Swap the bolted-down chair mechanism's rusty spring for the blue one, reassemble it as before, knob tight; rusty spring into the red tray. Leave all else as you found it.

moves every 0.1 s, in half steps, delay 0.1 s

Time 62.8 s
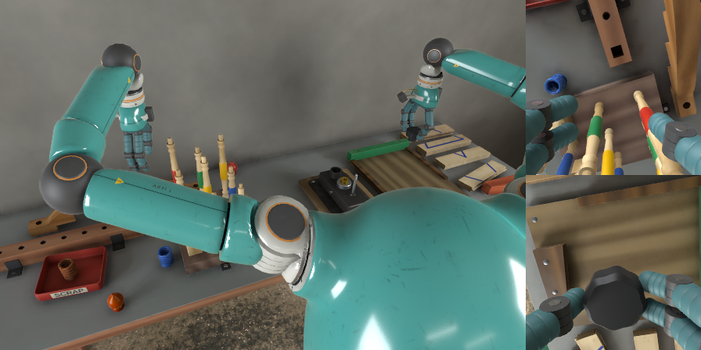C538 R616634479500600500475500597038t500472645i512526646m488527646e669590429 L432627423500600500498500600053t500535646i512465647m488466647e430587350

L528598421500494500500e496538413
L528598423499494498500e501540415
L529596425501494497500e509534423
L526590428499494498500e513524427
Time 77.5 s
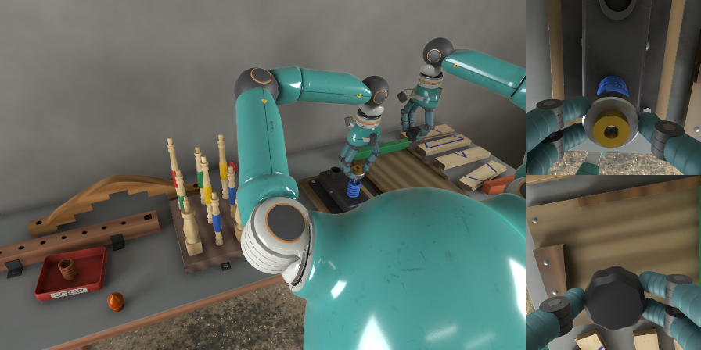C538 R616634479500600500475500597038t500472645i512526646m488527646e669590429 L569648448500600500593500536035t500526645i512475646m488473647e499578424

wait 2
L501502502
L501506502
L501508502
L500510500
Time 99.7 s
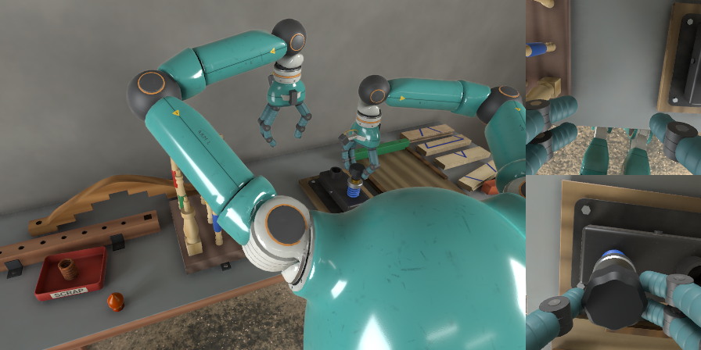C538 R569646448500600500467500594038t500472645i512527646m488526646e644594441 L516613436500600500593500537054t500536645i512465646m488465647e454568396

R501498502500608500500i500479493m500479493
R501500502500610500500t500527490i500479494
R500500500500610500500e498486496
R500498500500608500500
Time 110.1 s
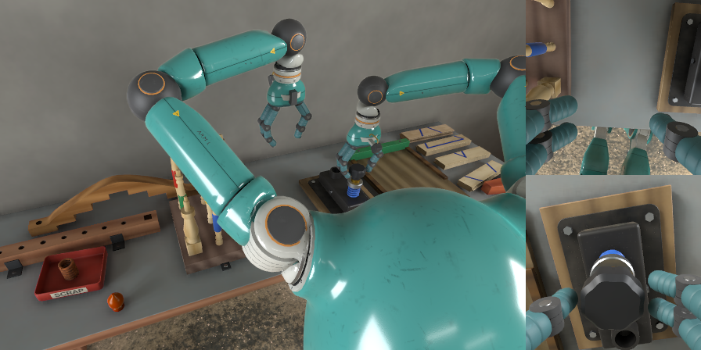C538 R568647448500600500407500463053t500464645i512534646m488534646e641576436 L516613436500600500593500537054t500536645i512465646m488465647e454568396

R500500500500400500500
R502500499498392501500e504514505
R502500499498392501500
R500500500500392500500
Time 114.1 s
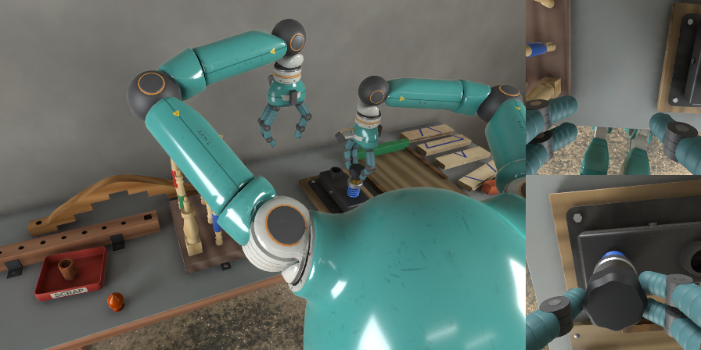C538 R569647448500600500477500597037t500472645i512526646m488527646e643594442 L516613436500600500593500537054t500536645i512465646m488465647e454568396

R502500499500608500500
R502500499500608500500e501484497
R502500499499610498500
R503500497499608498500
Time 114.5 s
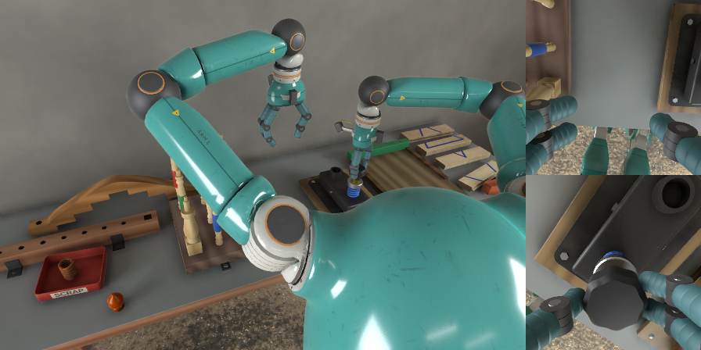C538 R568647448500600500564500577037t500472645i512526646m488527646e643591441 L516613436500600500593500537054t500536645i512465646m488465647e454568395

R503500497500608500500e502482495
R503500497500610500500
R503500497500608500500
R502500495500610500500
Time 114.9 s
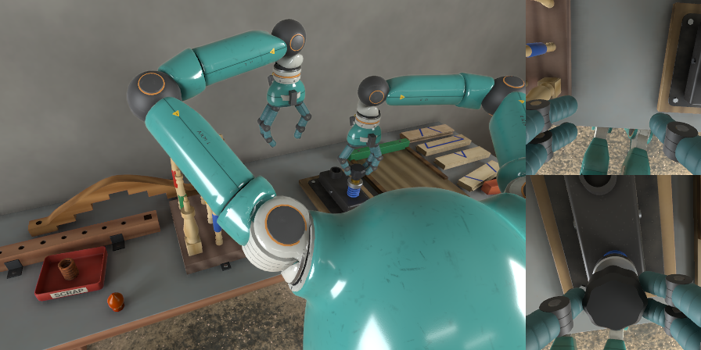C538 R568647448500600501600500505037t500472645i512526646m488527646e643588440 L516613436500600500593500537054t500536645i512465646m488465647e454568396

R502500495500610500500
R502500495498608501500e496482495
R500500496498608501500
R500500496500610500500
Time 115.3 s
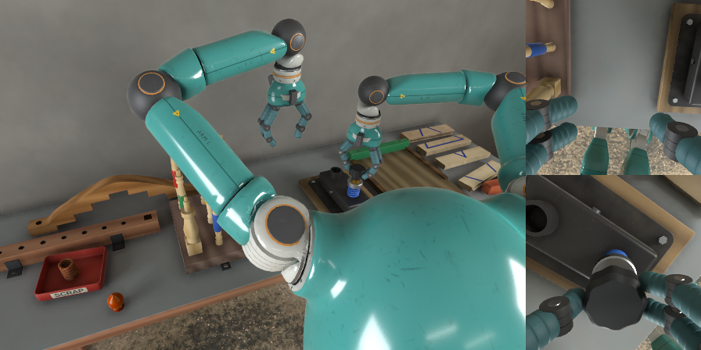C538 R569647449500600500571501430037t500472645i512526646m488527646e643585439 L516613436500600500593500537054t500536645i512465646m488465647e454568396

R500500494500610500500
R500500494500608500500e498482494
R500500494498608501500
R498500494500610500500
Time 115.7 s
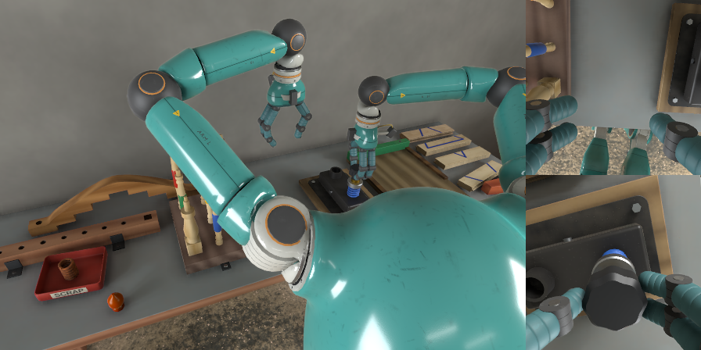C538 R569647449500600500496500400037t500472645i512526646m488527646e643581438 L516613436500600500593500537054t500536645i512465646m488465647e454568396

R498500496500610500500e493480494
R498500496500608500500
R498500496500608500500
R498500496500606500500e493482494
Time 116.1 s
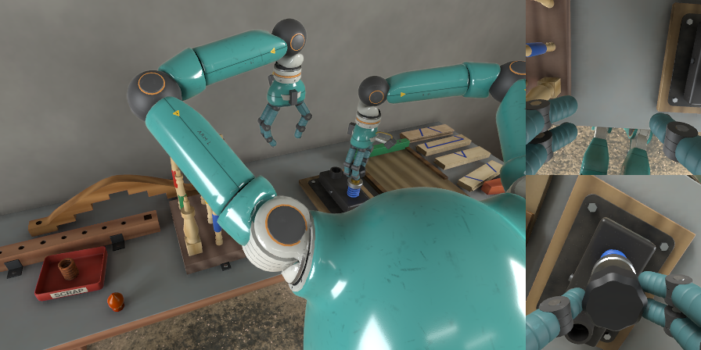C538 R569647448500600501423500436037t500472645i512526646m488527646e642578437 L516613436500600500593500537054t500536645i512465646m488465647e454568396

R498500496500590500500
R498500496500568500500
R497500497500538500500
hold
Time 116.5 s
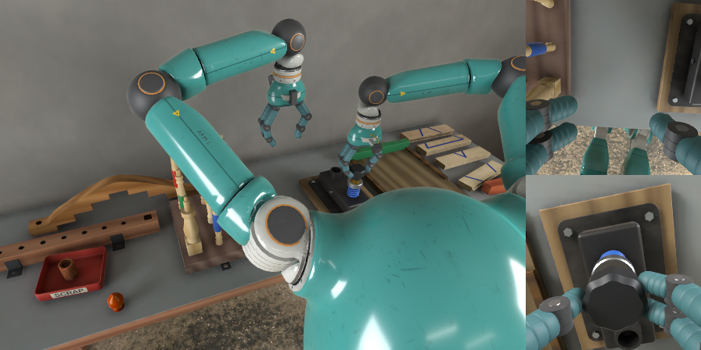C538 R569647448500600500402500482037t500472645i512526646m488527646e642575436 L516613436500600500593500537054t500536645i512465646m488465647e454568396

hold
Rt500526491i500481494m500480494
R497500499498496501500t500509498i500493499m500493499
R499500498498494501500t500499500i500501500m500501500
R499500498500490500500t500498500i500502500m500502500
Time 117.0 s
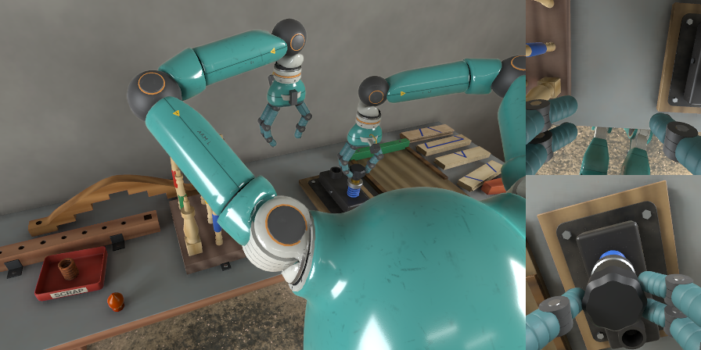C538 R569647448500600500402500482039t500471645i512527646m488527646e642575436 L516613436500600500593500537054t500536645i512465646m488465647e454568396

R499500498500468500500t500497500i500503500m500503500
R499500498500442500500t500497500i500504500m500504500
R498500501500420500500t500495500i500506500m500505500e499506503
R498500501500402500500
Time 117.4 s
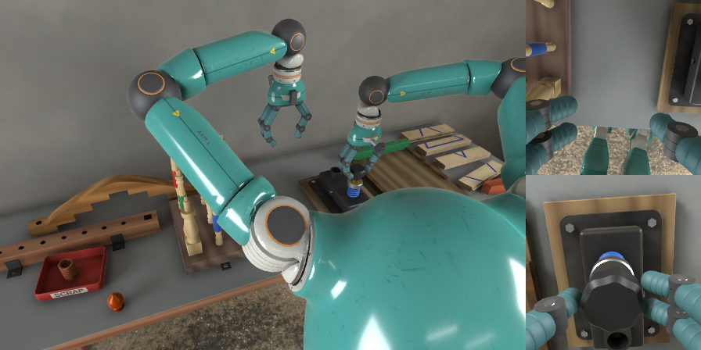C538 R569647448500600500412500452046t500467645i512530646m488531646e642577437 L516613436500600500593500537054t500536645i512465646m488465647e454568396

R500500500500394500500t500498500m500503500
R500500500500392500500
R500500500500392500500
R500502500500394500500e500512504
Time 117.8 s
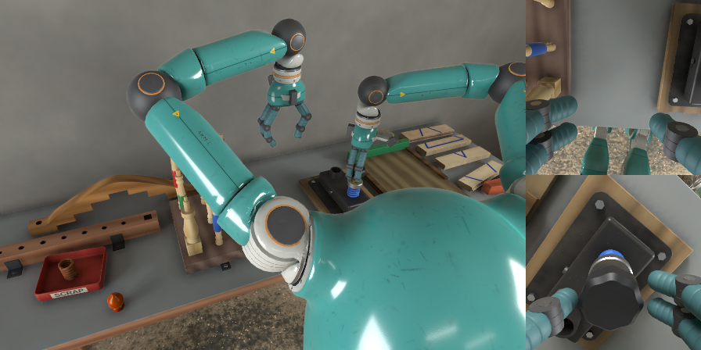C538 R568647448500600500473500404053t500464645i512534646m488534646e643581438 L516613436500600500593500537054t500536645i512465646m488465647e454568396

R500500500500392500500
R500500500500392500500
R500500500500394500500
R500500500500392500500
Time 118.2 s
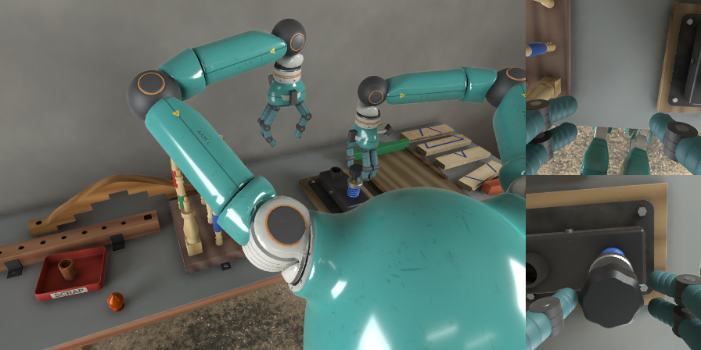C538 R568647448500600500552500415053t500464645i512534646m488534646e643585439 L516613436500600500593500537054t500536645i512465646m488465647e454568396

R500500500500392500500e502514504
R500500500500394500500
R500500500500392500500
R500500500498392501500e501508502
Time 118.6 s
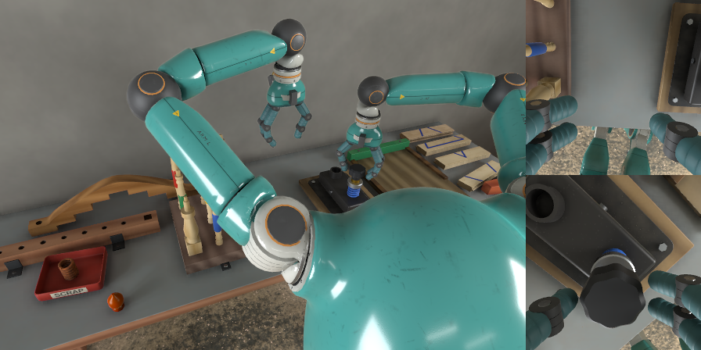C538 R568647448500600501598500479053t500464645i512534646m488534646e643588440 L516613436500600500593500537054t500536645i512465646m488465647e454568396

R500502500498392501500
R500500500500394500500
R500500500500392500500
R500500500500392500500
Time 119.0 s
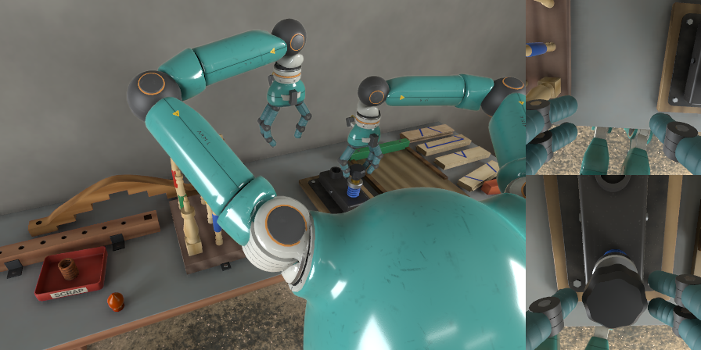C538 R568647448500600500587500548053t500464645i512534646m488534646e643590441 L516613436500600500593500537054t500536645i512465646m488465647e454568396

R500500500500394500500e501510502
R500500500498392501500
R500500500498390501500
R498500501500394500500t500504500i500496500m500496500e501508502
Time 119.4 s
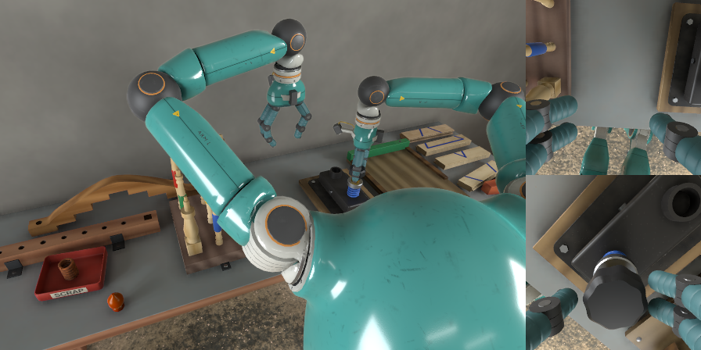C538 R568647448500600500524500597053t500464645i512534646m488534646e643593441 L516613436500600500593500537054t500536645i512465646m488465647e454568396

R500500500500412500500t500510500m500495500
R500500500500432500500t500505500i500496500
R500502500500462500500t500505500i500496500m500495500
R500500500500488500500t500499500i500496500m500495500
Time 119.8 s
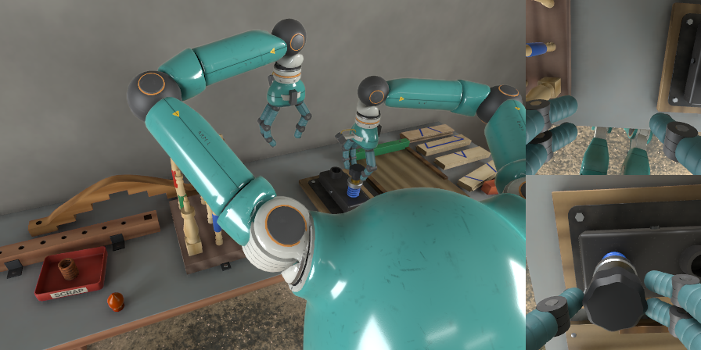C538 R568647448500600500455500589043t500470645i512530646m488530646e643595442 L516613436500600500593500537054t500536645i512465646m488465647e454568396

Ri500496500m500501500
Rt500506499m500496499
R500500500500504500500t500520494i500488497m500486496
R500500500500526500500t500531488i500479494m500476493
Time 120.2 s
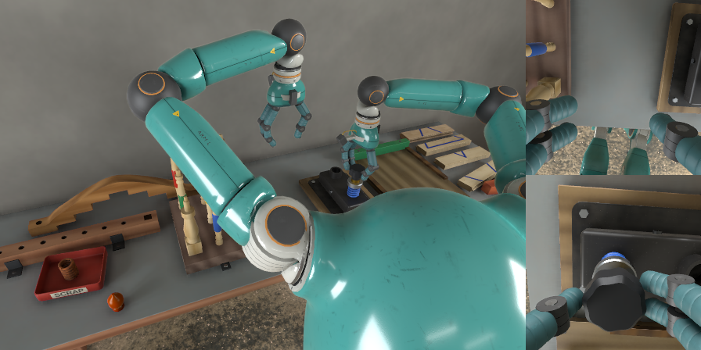C538 R568647448500600500454500589041t500470645i512528646m488529646e643595442 L516613436500600500593500537054t500536645i512465646m488465647e454568396

R500500500500556500500t500533485i500476491m500473491
R501500502500582500500t500533485i500475491m500472491
R501500502500600500500e501484497
R501500502500606500500
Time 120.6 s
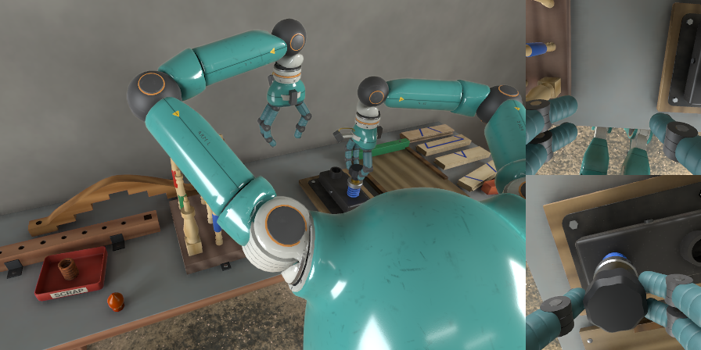C538 R568647448500600500500500600037t500473645i512526646m488528646e643593441 L516613436500600500593500537054t500536645i512465646m488465647e454568396

R501500502500608500500
R503500501500608500500
R503500501500608500500e500482496
R503500501499610498500
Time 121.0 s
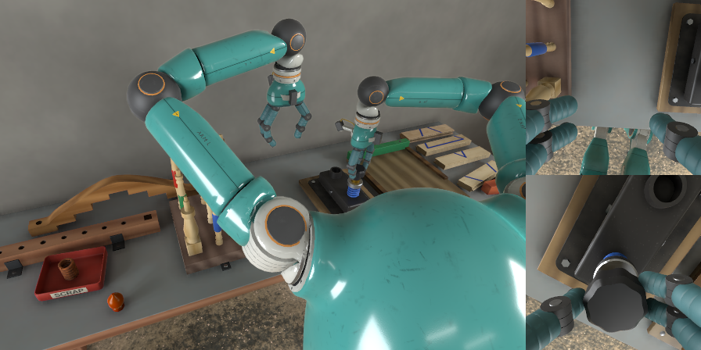C538 R568647448499600500565500576037t500473645i512526646m488528646e643592441 L516613436500600500593500537054t500536645i512465646m488465647e454568396

R504500500499608498500
R504500498500608500500
R504500498500608500500e500484496
R503500497500606500500
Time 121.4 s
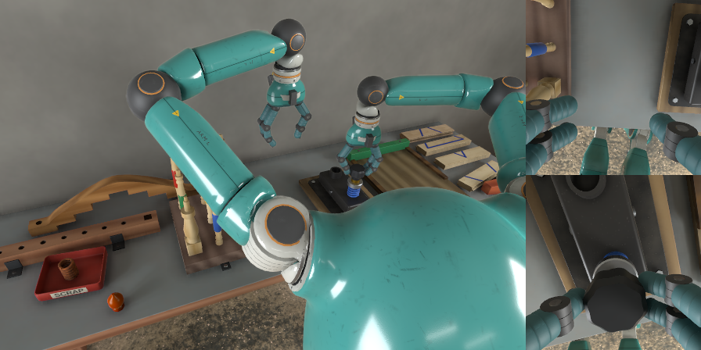C538 R568647449500600500600500503037t500473645i512526646m488528646e643589440 L516613436500600500593500537054t500536645i512465646m488465647e454568396

R503500497499608498500
R503500497499610498500
R502500495500606500500e500480494
R502500495500580500500
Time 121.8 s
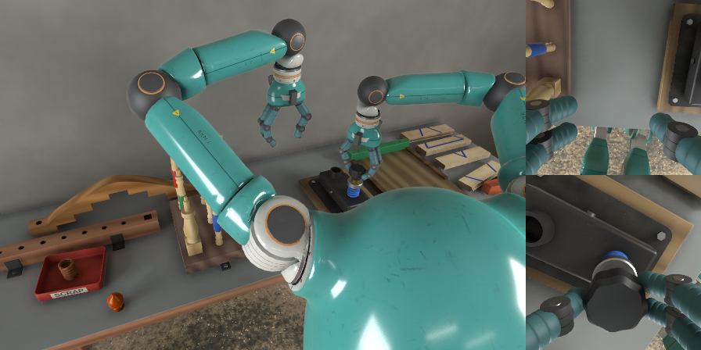C538 R569647449500600500564500423037t500473645i512526646m488528646e643584439 L516613436500600500593500537054t500536645i512465646m488465647e454568396

R499500498500492500500
hold
hold
hold
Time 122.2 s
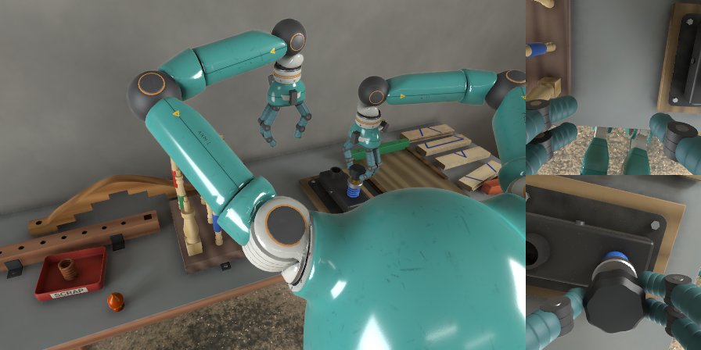C538 R569647449500600501559500419037t500473645i512526646m488528646e643585439 L516613436500600500593500537054t500536645i512465646m488465647e454568396

hold
Rt500528489i500480494m500476493
R499500498500494500500t500512497i500491498m500490498
Rt500499500i500501500m500501500
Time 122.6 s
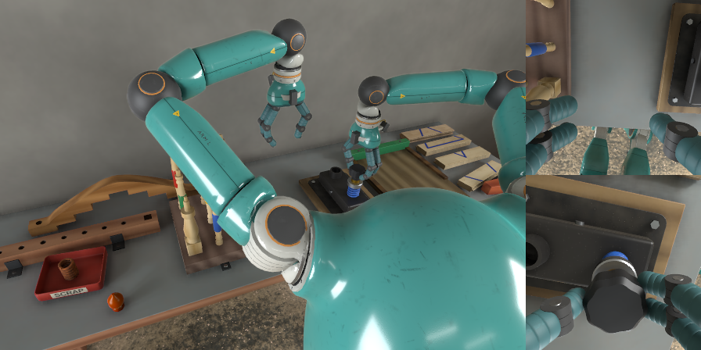C538 R569647449500600501558500419038t500472645i512526646m488528646e643585439 L516613436500600500593500537054t500536645i512465646m488465647e454568396

R499500498500496500500t500498500i500502500m500502500
Rt500497500i500503500m500503500
R497498499t500497500i500503500m500504500
R500492500500496500500t500490500i500511500m500510500
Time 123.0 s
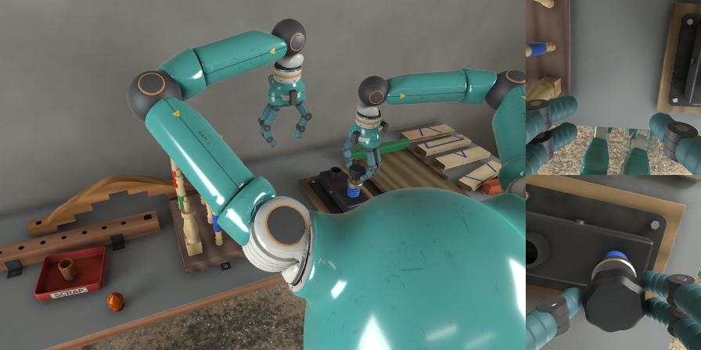C538 R569647449500600500559500420045t500469645i512529646m488531647e643585439 L516613436500600500593500537054t500536645i512465646m488465647e454568396

R500482500500494500500t500486500i500514500m500512500
R502464499500494500500t500489500
R505450496500492500500
R516446487500492500500
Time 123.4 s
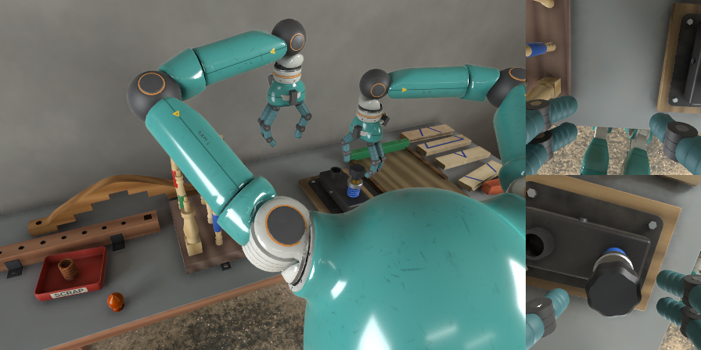C538 R569640448500600500563500423069t500456645i512542646m488542647e644582438 L516613436500600500593500537054t500536645i512465646m488465647e454568396

R529444477500494500500
R540448470
R543456467
R536468472
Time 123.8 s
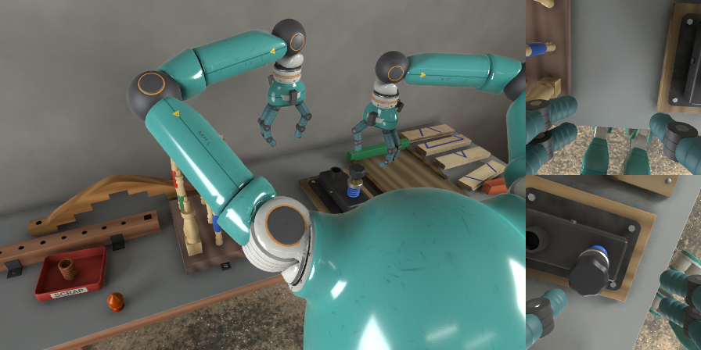C538 R576629443500600501565501424070t500456645i512543646m488543647e649578435 L516613436500600500593500537054t500536645i512465646m488465647e454568396

R523480482
R510492492
hold
hold
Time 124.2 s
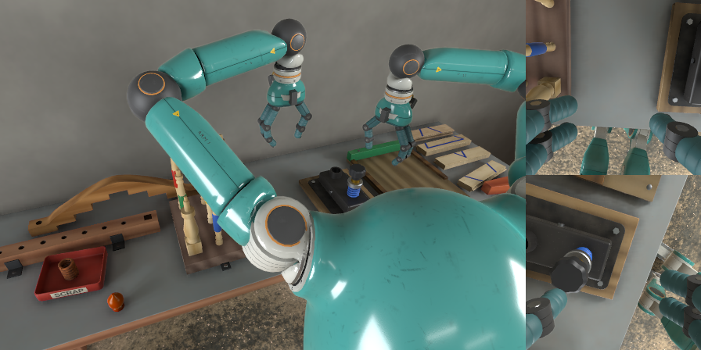C538 R580626440500600501565501424070t500456645i512543646m488543646e655576432 L516613436500600500593500537054t500536645i512465646m488465647e454568396

hold
hold
hold
hold
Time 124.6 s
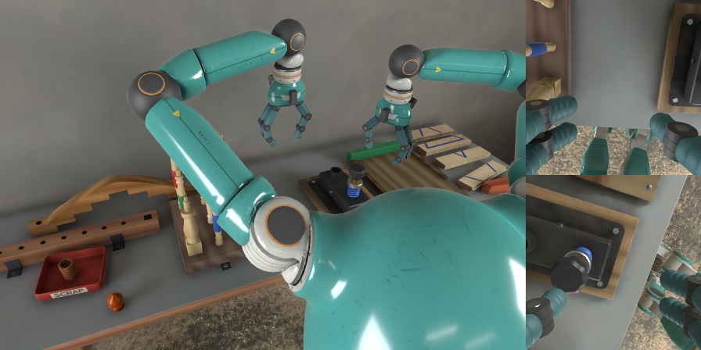C538 R580626440500600500565500424070t500456645i512543646m488543646e654576432 L516613436500600500593500537054t500536645i512465646m488465647e454568396

hold
hold
hold
hold
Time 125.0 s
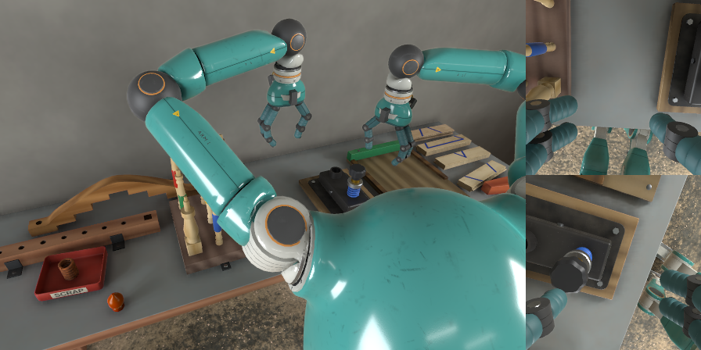C538 R580626440500600500565500424070t500456645i512543646m488543646e654576432 L516613436500600500593500537054t500536645i512465646m488465647e454568396

done
